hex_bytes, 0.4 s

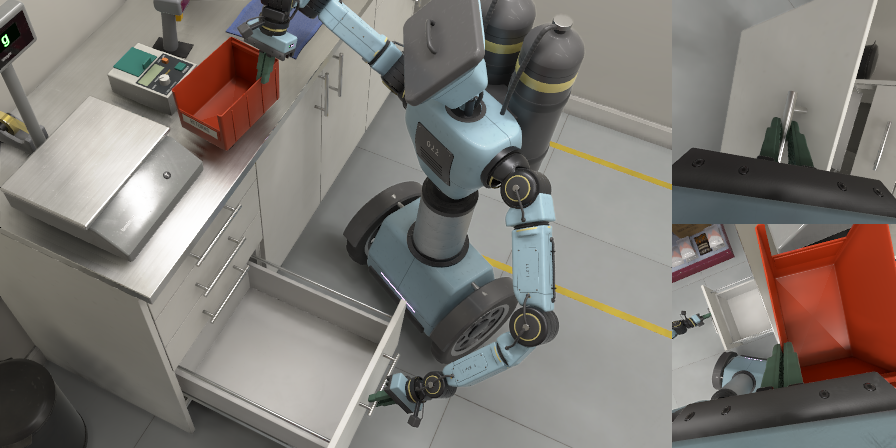R -141 1207 1267, -21 94 -27, -83 -3 55, 3. L 154 1889 742, -75 66 5, -62 -72 30, 12. Camera 2090, 2 82 57, 100 -3 0

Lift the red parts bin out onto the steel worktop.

7A38E59208097FF7FCFFF800800800800800800FFE
